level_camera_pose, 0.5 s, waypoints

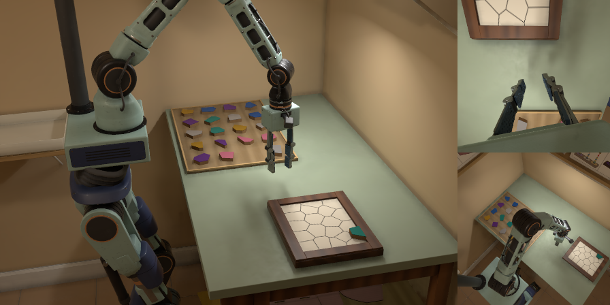R 128 819 1483, 0 100 -1, -89 0 -45, 46. Base. Camera 907, -1 47 89, 100 3 0
R532705621500600499411500455046 B500500500

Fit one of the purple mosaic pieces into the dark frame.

R505705664501600499419500442046
